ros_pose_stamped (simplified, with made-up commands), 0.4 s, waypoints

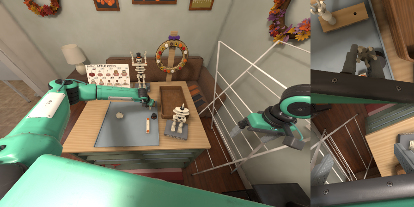R 389 -324 345, 0 0 -100, 0 100 0, 110. L 683 166 114, 41 -11 -90, -27 -96 -1, 17. Base. Head 11 47. Camera 134 14 747, 67 13 -73, 19 -98 0
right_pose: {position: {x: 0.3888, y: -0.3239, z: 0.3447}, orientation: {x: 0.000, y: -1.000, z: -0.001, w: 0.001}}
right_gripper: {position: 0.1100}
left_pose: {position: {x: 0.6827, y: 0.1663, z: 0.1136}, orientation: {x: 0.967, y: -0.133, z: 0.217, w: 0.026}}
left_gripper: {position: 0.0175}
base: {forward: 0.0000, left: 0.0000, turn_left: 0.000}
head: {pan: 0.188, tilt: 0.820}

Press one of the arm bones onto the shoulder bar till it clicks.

right_pose: {position: {x: 0.3887, y: -0.3237, z: 0.3448}, orientation: {x: 0.000, y: -1.000, z: -0.001, w: 0.001}}
left_pose: {position: {x: 0.5861, y: 0.1664, z: 0.1176}, orientation: {x: 0.904, y: -0.368, z: 0.201, w: 0.078}}
left_gripper: {position: 0.0078}
head: {pan: 0.187, tilt: 0.820}
